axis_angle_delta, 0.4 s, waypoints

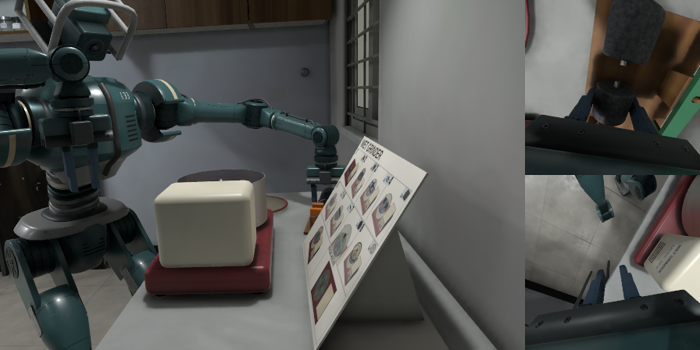R 325 -179 229, -1 1 -100, 26 97 1, 26. L 464 467 35, 1 -1 -100, 91 41 1, 58. Base. Camera 1026 -546 379, -61 77 -20, 79 61 -5

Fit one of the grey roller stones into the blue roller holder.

right position: 0.0 0.0 0.0
left position: 0.0 0.0 2.6; gripper: 4.3
base: 0.0 0.0 0.0
